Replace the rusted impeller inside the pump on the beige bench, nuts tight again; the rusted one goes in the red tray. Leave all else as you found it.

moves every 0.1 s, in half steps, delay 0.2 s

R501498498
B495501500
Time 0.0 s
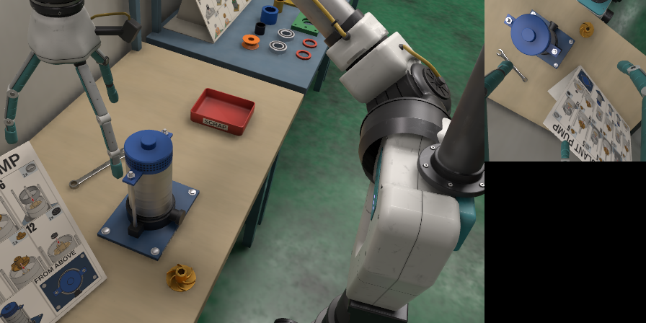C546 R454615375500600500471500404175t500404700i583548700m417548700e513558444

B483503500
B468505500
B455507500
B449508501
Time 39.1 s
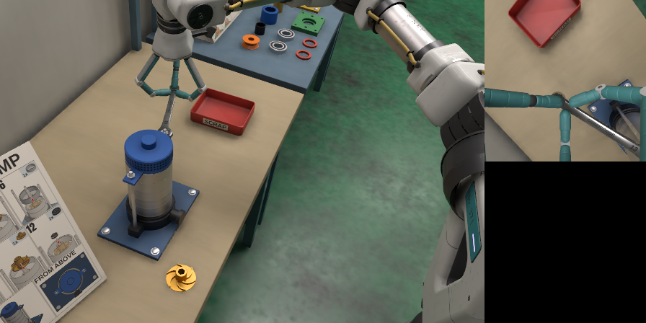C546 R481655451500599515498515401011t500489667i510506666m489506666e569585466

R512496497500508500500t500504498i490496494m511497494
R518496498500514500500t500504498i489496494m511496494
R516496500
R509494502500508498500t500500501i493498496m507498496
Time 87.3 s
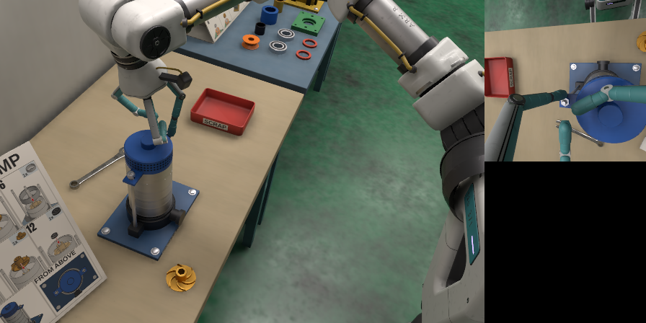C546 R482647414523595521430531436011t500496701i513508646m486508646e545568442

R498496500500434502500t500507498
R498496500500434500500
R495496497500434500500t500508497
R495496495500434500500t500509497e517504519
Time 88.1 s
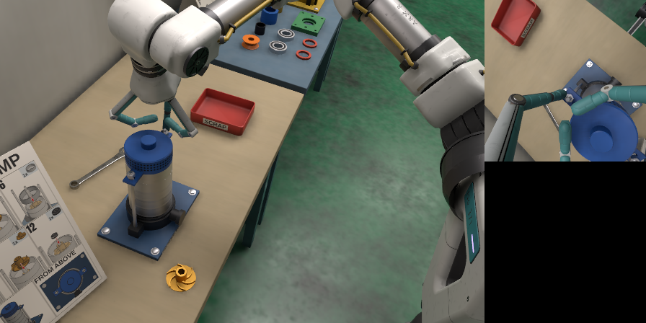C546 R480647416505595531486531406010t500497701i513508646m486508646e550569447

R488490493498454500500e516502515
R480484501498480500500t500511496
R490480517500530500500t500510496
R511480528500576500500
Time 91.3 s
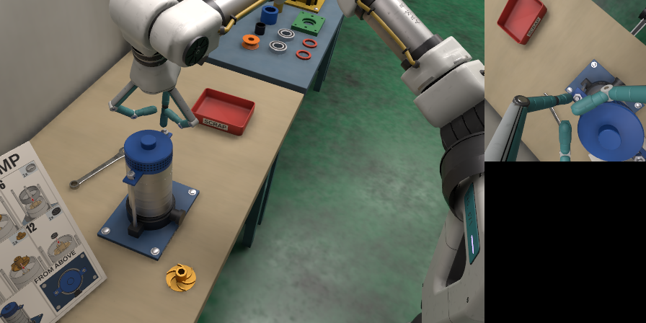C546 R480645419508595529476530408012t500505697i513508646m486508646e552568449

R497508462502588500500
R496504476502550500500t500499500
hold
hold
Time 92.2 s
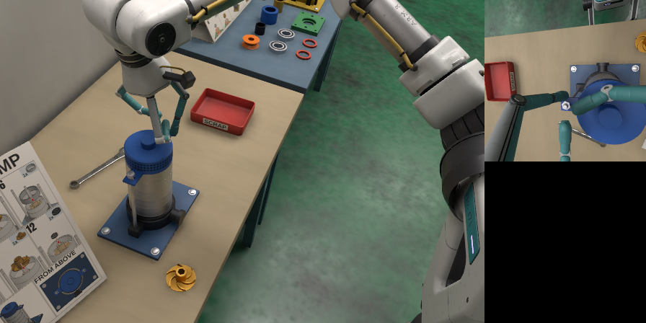C546 R484646413525595519424531443008t500500700i513508646m486508646e547566443

R484504504500496500500
R486500503500478500500
R493498504500460500500
R497496503500444502500t500503499
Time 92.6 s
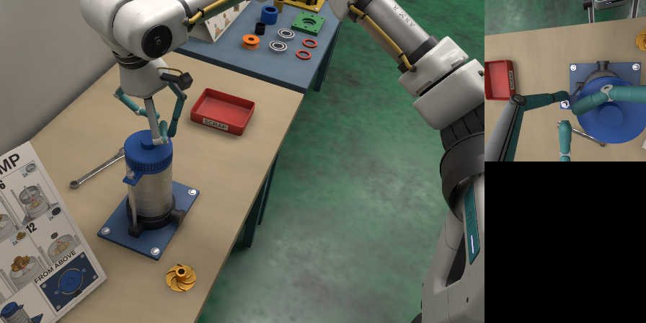C546 R482647414525595519425531442009t500498700i513508646m486508646e545568442

R499496502500438502500t500505498e511502514
R498496500500434502500t500507498
R498496499500434500500
R495496497500434500500t500508497
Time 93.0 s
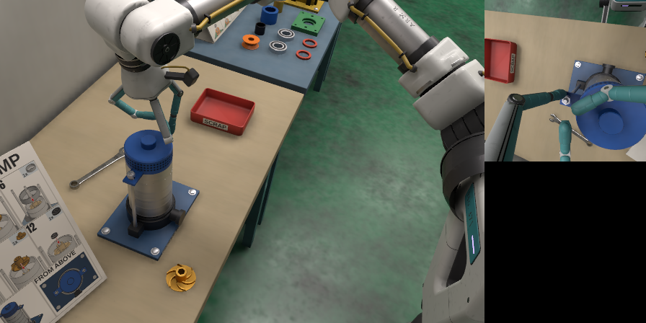C546 R481647415518595525445531422011t500496701i513508646m486508646e547568444

R495498495500434500500t500509497e517504519
R496498493500434500500t500509497
R498496490500434500500t500510497
R497496488498434500500t500510496
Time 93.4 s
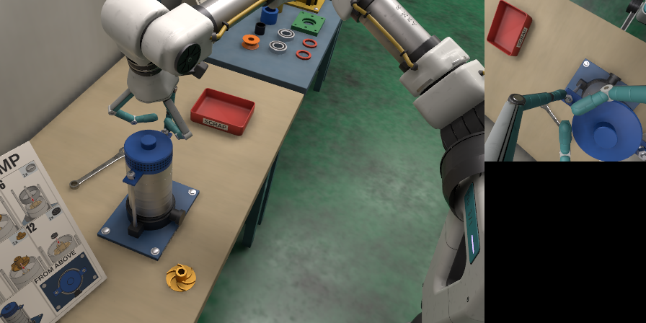C546 R480647416509595530473531409011t500496701i513508646m486508646e549569446

R497496488498436500500t500511496
R486490493499454502500
R480484501500480502500t500511495e505498503
R492480516500530500500t500511495e493490489
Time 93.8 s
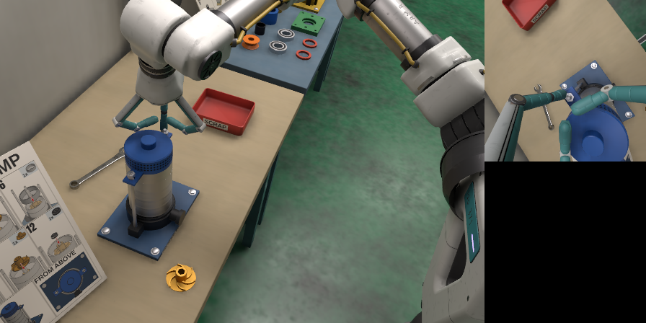C546 R479647416497595531511531406010t500498701i513508646m486508646e553570451

R511480528500576500500t500506497e495486489
R534484521500610500500t500496502e490488486
R545492500500624500500t500492504e488490484
R533502474502628500500t500492503e475492471
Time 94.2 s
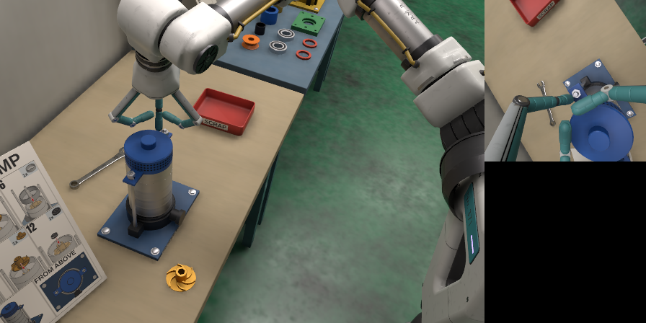C546 R478645419502595530493531405014t500509696i513508646m486508646e552568449

R511510458502624500500e462498462
R495512462502590500500
R493512477
R490506494
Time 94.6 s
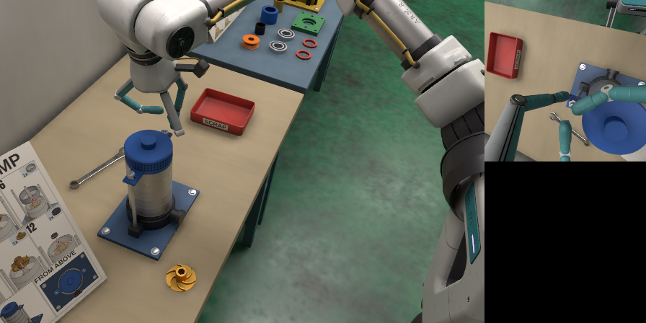C546 R484645416520595523438531427008t500500699i513508646m486508646e549566445

R486502503500502500500
R487500505500480500500
R493498504500460500500
R497498505500444500500
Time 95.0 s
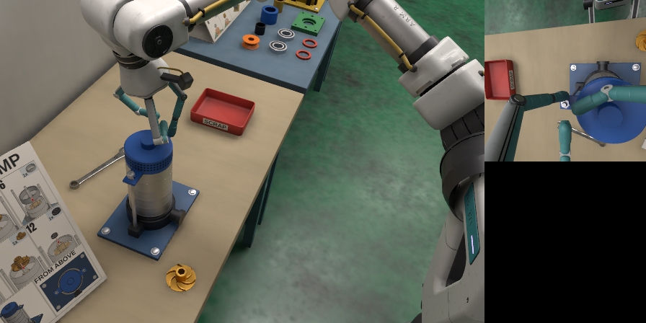C546 R482647414525595519425531442009t500499700i513508646m486508646e545568442

R499498504500438502500t500505499e512504516
R497498503500434502500
R496496499500432502500t500507498
R495498497500432500500t500507498
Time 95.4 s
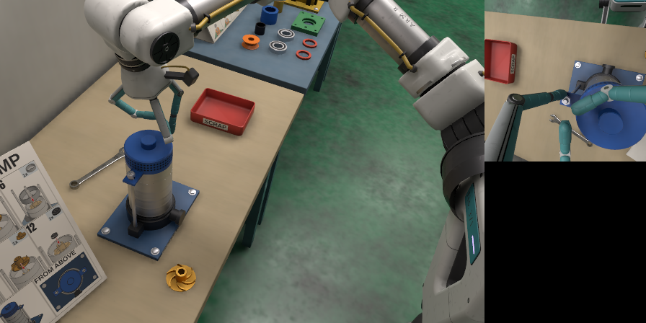C546 R482647415518595525445531423011t500496701i513508646m486508646e547568444

R495498495500434500500t500508497e516502517
R496498493500434500500t500509497
R498496490500434500500
R499496488498432500500t500510496
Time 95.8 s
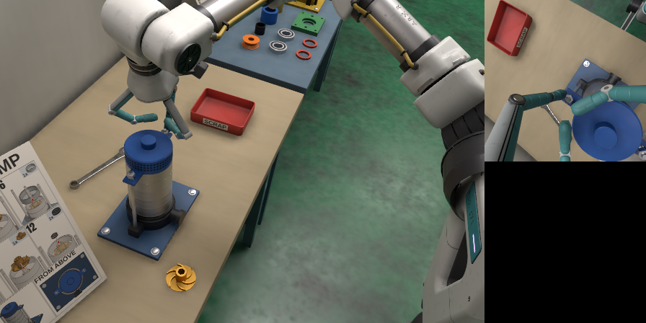C546 R480647416509595530473531409011t500496701i513508646m486508646e549569446

R497494488498436500500t500510496
R486490493500452500500t500511496
R480484501500480502500t500511496
R489480515500530502500t500511496e496492493
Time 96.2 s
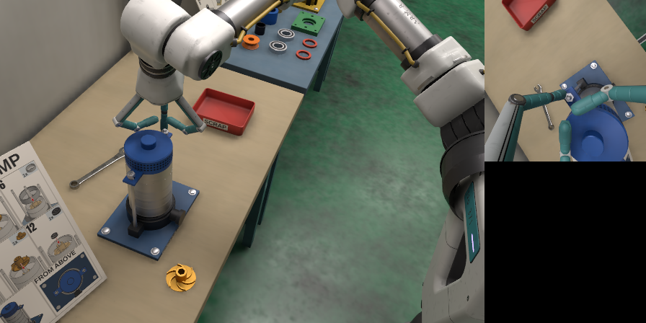C546 R479647416497595531511531405010t500497701i513508646m486508646e553570451

R511480528500576500500t500506497e492484485
R534484521500610500500t500497501
R545492500500624500500t500493503
R533502474500628500500t500493503e476496475
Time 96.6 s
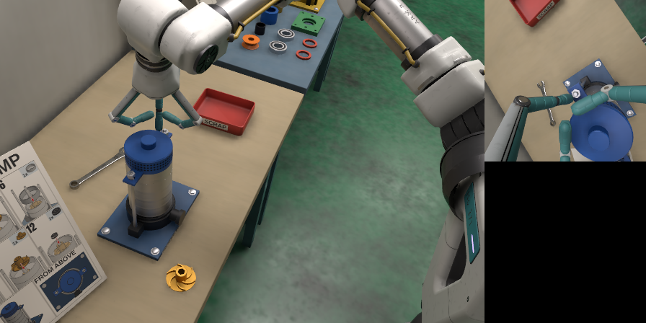C546 R478645419502595531493531405014t500509696i513508646m486508646e552568448

R511508458502622500500t500495502e465500465
R498508464502588500500e467498467
R496504476501550498500t500499500
R500500490500520500500
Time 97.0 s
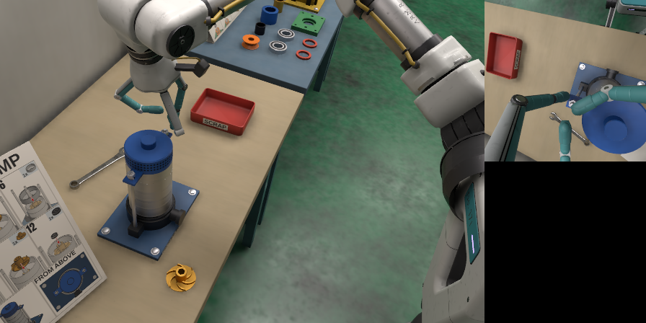C546 R484645416519595523438530427009t500501700i513508646m486508646e549567445

hold
hold
hold
R500502498
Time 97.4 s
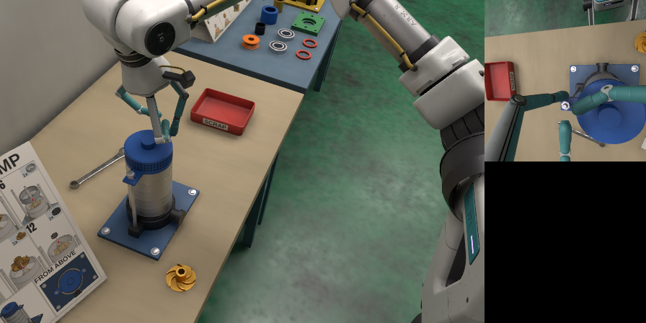C546 R484646413525595519424531443008t500500700i513508646m486508646e547566443

R498504500
R490504502
R484502504500496500500
R488500503500478500500
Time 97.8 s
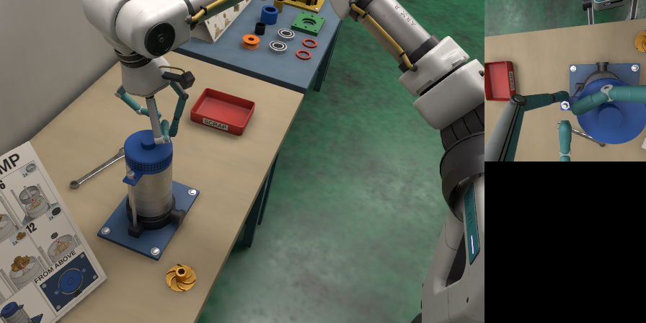C546 R483647413525595519424531443008t500500700i513508646m486508646e546567443

R495498503500460500500
R497498505500444502500t500503499
R497496503500438502500t500505499e511500512
R496496501500434502500t500506498
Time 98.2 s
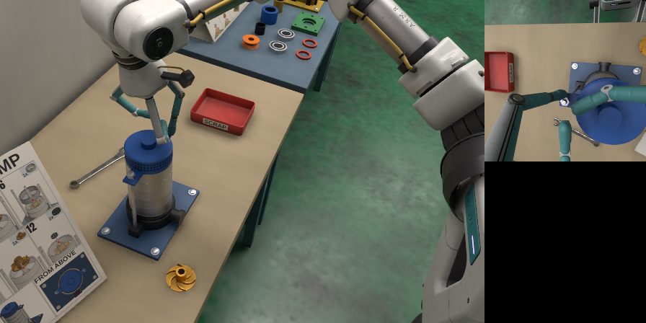C546 R482647415521595522435531430011t500496701i513508646m486508646e546568443

R498496499500434500500t500507498
R497498497500434500500t500508497
R495498495500434500500t500509497
R496498493500434502500t500509496
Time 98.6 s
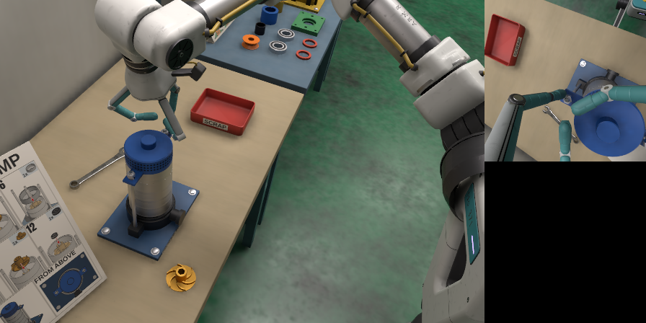C546 R481647416513595528461531413011t500496701i513508646m486508646e548568445

R496496491500434502500t500510496e522506524
R497496488500434502500t500510496e524506525
R497494488500436500500t500510496e524504523
R488490493500454500500t500511496
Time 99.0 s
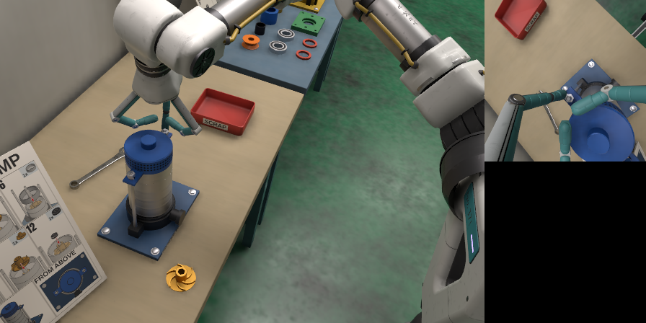C546 R480647416502595531495531405010t500497701i513508646m486508646e551569448

R480482501500480500500
R490480517500530500500t500510496
R511480528500576500500e491494490
R534486521500610500500t500496501e493488487
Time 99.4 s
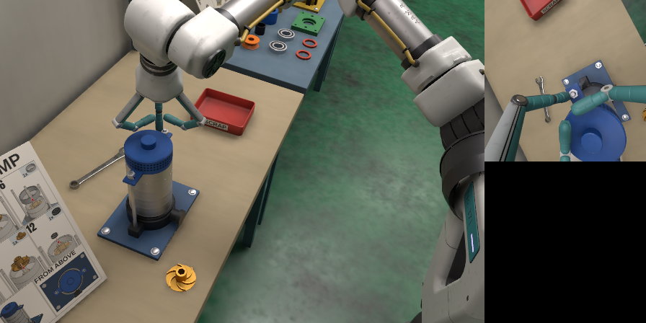C546 R477646416495595531515531406012t500506698i513508646m486508646e553569450

R545492500500624500500t500493503e490484482
R533502474500628500500t500493503e475490471
R511508458502624500500e465498463
R496512464502590500500
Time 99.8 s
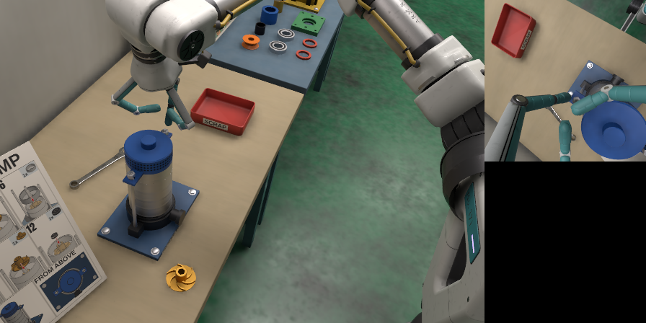C546 R483644418515595526452530418009t500502699i513508646m486508646e551566447

R493512477
R490506494
R486502501500502500500
R486500503500482500500
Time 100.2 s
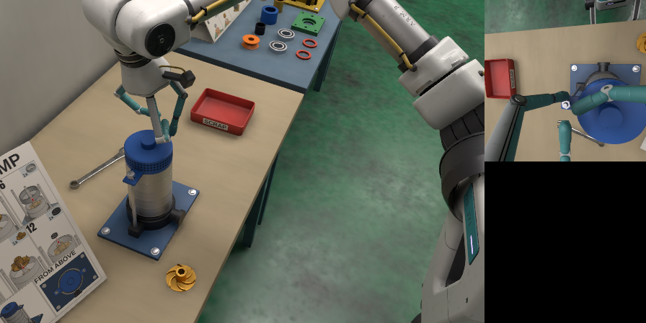C546 R483647413525595519425531442009t500501699i513508646m486508646e546567443

R493498504500460500500
R497498505500444502500e509504512
R499498504500436502500
R497498503500434502500t500505498
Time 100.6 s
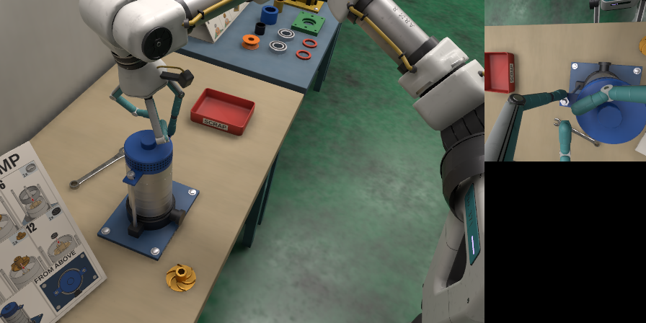C546 R482647414523595522432531433011t500496701i513508646m486508646e545568442

R496498499500432500500t500506498
R495498497500432500500t500507498e514502515
R495496495500434500500t500508497
R496496493500434500500t500509497
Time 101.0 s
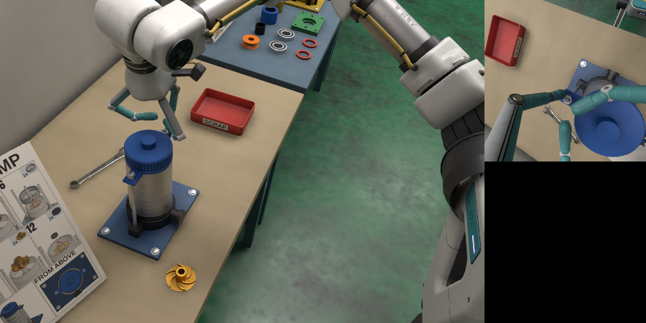C546 R481647416513595528461531414011t500496701i513508646m486508646e548568445

R496496491500434502500
R498496490499432502500t500510496
R497494488498436500500t500510496
R488490493500452500500t500511496e516502515
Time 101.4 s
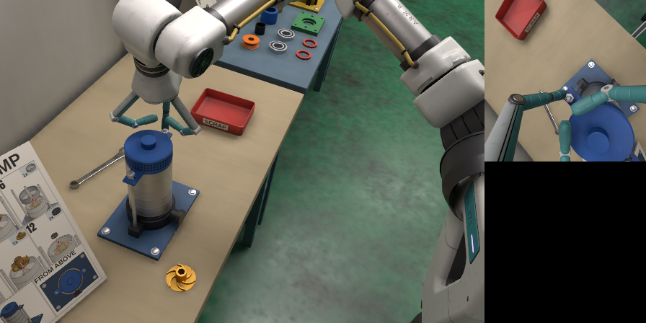C546 R480647416502595531494531405010t500497701i513508646m486508646e551569448

R480484501500480500500t500511496
R490480517500530500500t500511496
R511480528500576500500t500505498
R534486521500610500500t500495502e493488487
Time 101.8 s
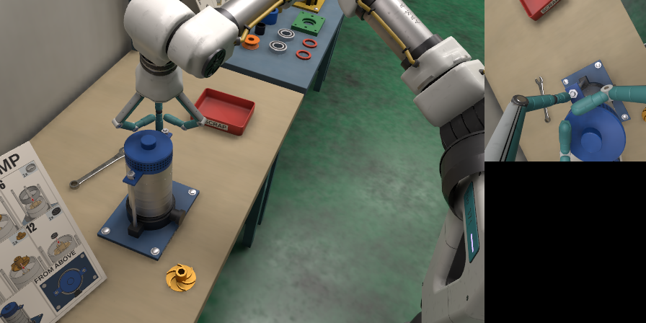C546 R477646416495595530515531406012t500506697i513508646m486508646e553569450

R546492502500624500500t500492503e490486484
R533500474502628500500e474488469
R511508458502622500500e463500464
R497508462502588500500e468502469
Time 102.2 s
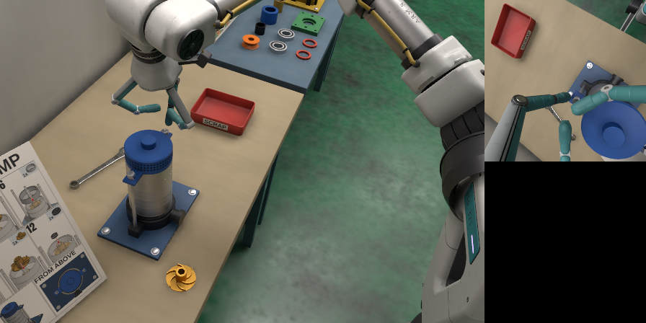C546 R483644419513595527460530414010t500502699i513508646m486508646e552567448

R496504476502550500500t500499500
R502500489500520500500
hold
R501498498
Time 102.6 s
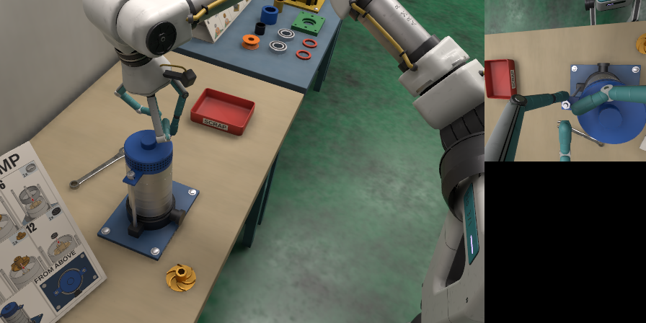C546 R484646413525595519425531442008t500500699i513508646m486508646e547566443

hold
R500500498
R498504499
R494506501
R486504503
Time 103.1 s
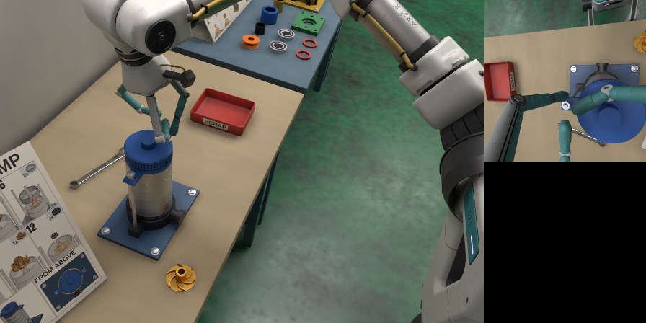C546 R484646413525595518424531443008t500500699i513508646m486508646e547566443

R486500503500488500500
R490498502500468500500
R497498503500448502500
R499498502500438502500t500504499e511502514
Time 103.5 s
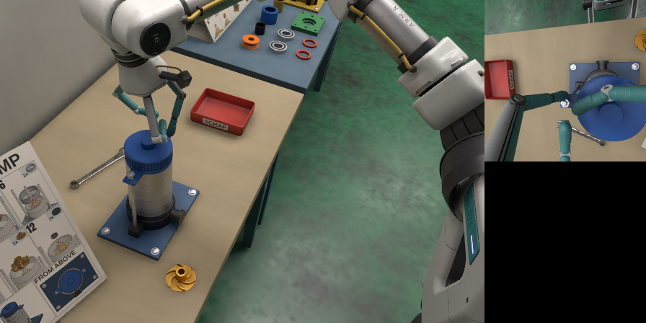C546 R482647414525595519425531442009t500498700i513508646m486508646e546567442

R506494507500444502500t500506498
R518486514t500507498
R524482515500490500500t500507498
R526480506500516500500t500505499
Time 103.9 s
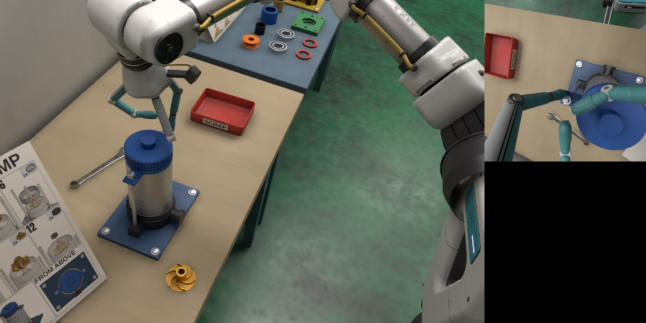C546 R481647415518595525445531422011t500496701i513508646m486508646e547568444

R521484493500532500500t500499500
R514488480502540500500
R503496477502544500500t500497501e486496483
R489506478500544500500e476498475
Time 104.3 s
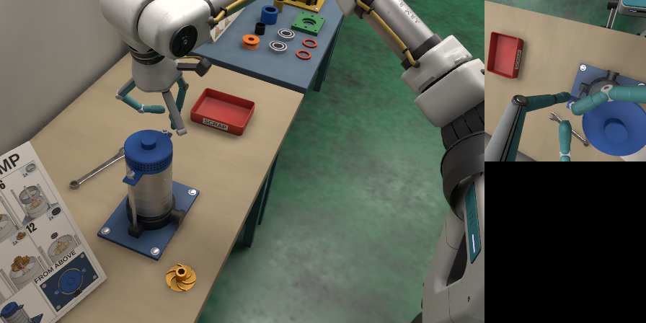C546 R485644417518595525444530423010t500503699i513508646m486508646e550567447

R484510483500538500500e479504480
hold
R496502493
R501500496500504500500
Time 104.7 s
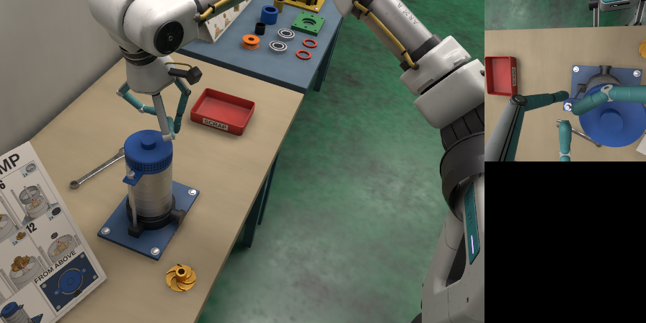C546 R484645414524595520427531439008t500500700i513508646m486508646e548566443

hold
hold
R504478501499500502500
R508458506495500505500
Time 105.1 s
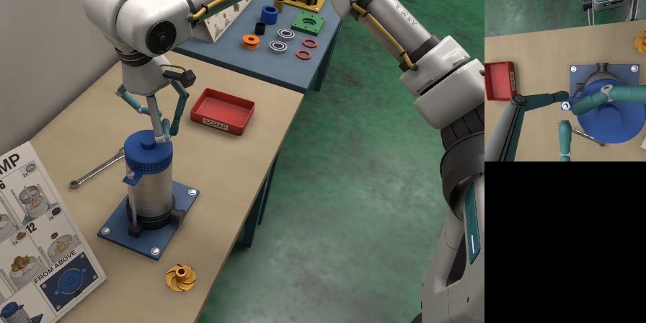C546 R484646413525595519424531443008t500500700i513508646m486508646e547566443

R510440508484500520500
R512438507475500535500
R514444507472500539500
R512456505473500535500
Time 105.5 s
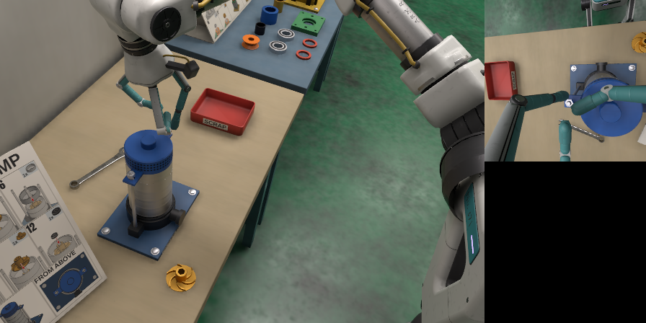C546 R484640414519597514422524441008t500500700i513508646m486508646e554564449

R506472501483500523500
hold
hold
hold
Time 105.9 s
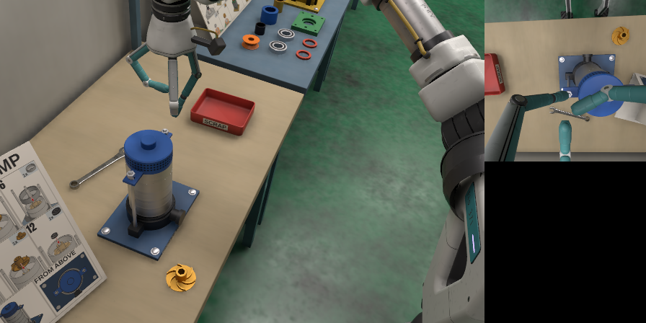C546 R485634414502600501420502440008t500500700i513508646m486508646e564565457

hold
hold
Rt500495501i502501505m498501505
Rt500472507i513508528m487507528
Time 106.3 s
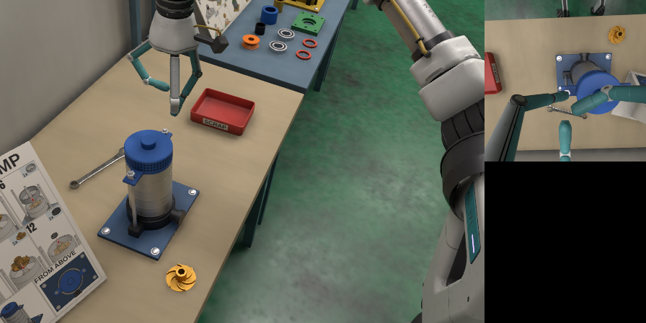C546 R484633414500600500420500440008t500500700i513508646m486508646e565565457

Rt500439507i539523549m461522549
Rt500430502i556532545m445532545
Rt500437493i548528524m452528524
Rt500462492m475515506
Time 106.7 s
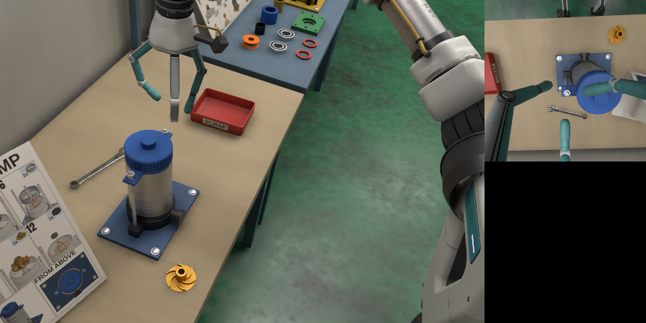C546 R484633414500600500420500440080t500455708i540523687m460523687e565565457

Ri513508500m486508500
Ri507504499
hold
R499498494t500505500i494496500m507496500
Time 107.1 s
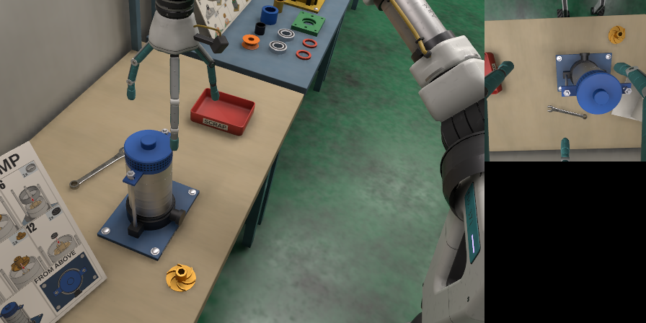C546 R484633414500600500420500440175t500404700i581547700m419547700e565565457

R495498489500498500500t500511500i490494500m511494500
R490498482t500511500i490494500e489494490
R486496475t500511499i490495499m508495499
R482494469500498500500t500511500i490494500m509495500
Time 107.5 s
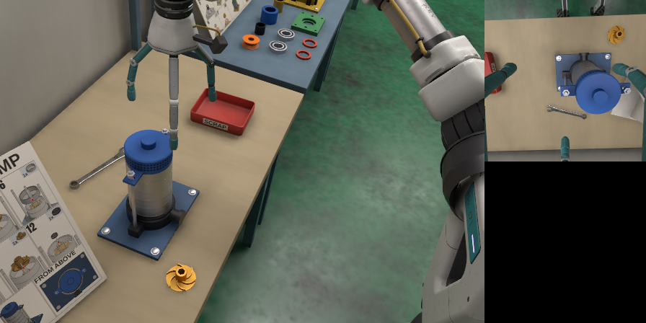C546 R484633413500600500420500439160t500412700i574543700m426543700e565565457

R479494464t500511500i490494500m510494500
R474496461500498500500t500512500i489494500m510494500
R474496459500498500500t500511500i490494500m510494500
R476496460500496502500t500512500i491495500m510494500
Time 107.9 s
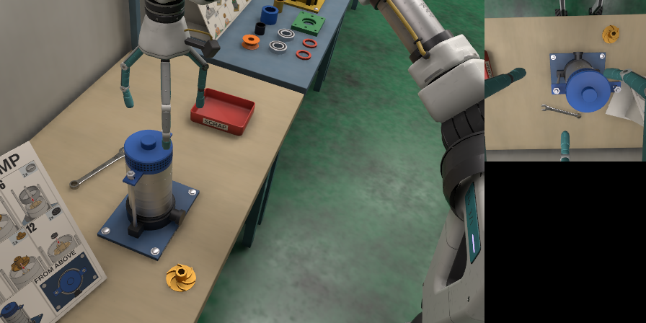C546 R481633409500600500421500439133t500426700i562536700m437537700e561564454

R479494464t500505500i495497500m504498500
R482496469t500505500m504498500
R486500477500498500500t500504500i494497500m505497500
R490504482t500502500i499500500m502499500
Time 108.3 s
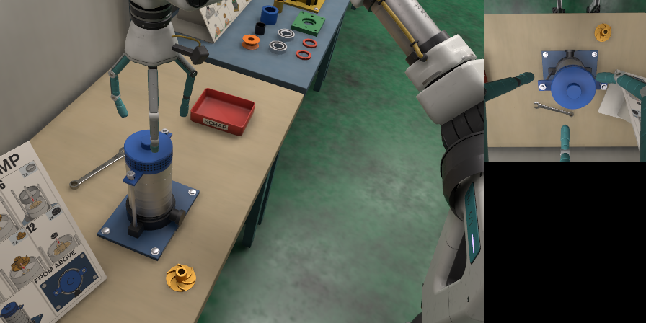C546 R476632403500600500422500437110t500438700i552530699m446531700e556563450

R495508489
R498508492
hold
Ri501500500
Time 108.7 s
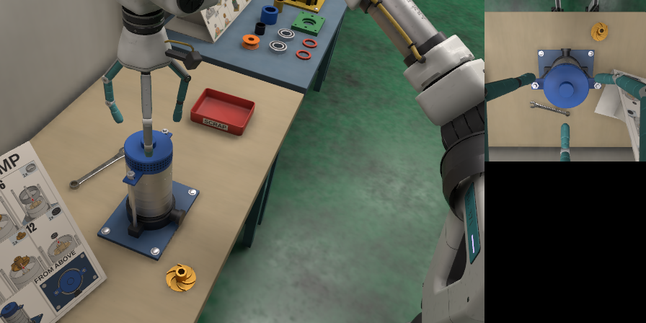C546 R475634400500600500423500437105t500441700i551530699m449530700e553564448

hold
hold
R501512498e500504502
R501528496e499510504
R501540496e497514505
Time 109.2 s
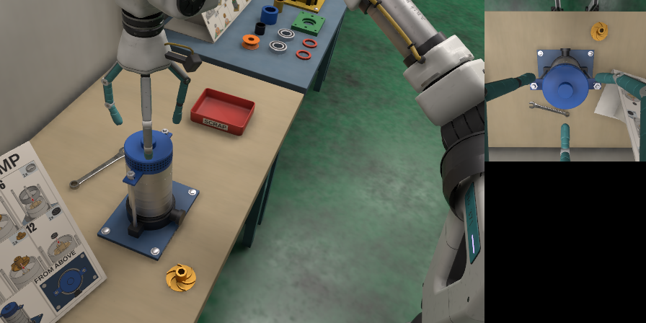C546 R474634400500600500423500437106t500441700i551530699m449530700e553564448

R501544496
R501544496
R501540498
R500526498
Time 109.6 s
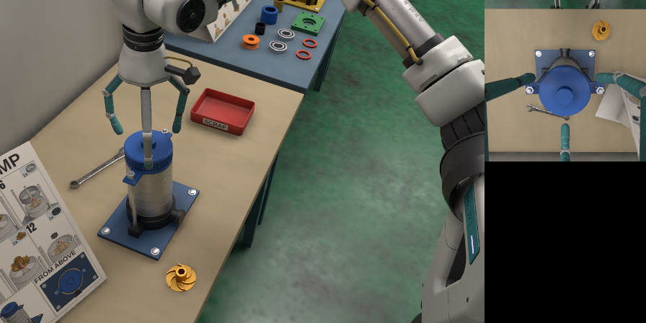C546 R474641400500600500423500437106t500441700i551530699m449530700e553565448

hold
hold
Rt500503500i497498500m502499500
Rt500508500i493496500m507496500
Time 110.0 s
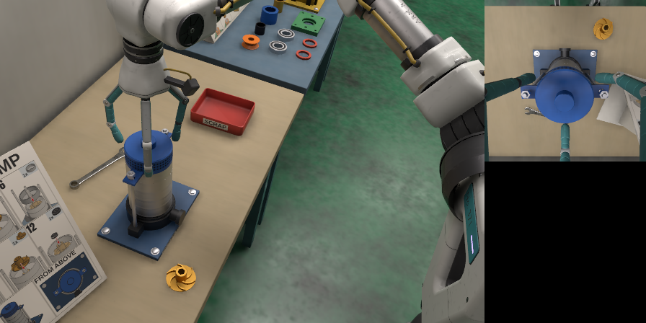C546 R474645400500600500423500437106t500441700i551530699m449530700e552568449

Rt500512500i489494500m510494500
Rt500512500i490494500m510494500
Rt500503500i496498500m503498500
Rt500507499i491495499m509495499
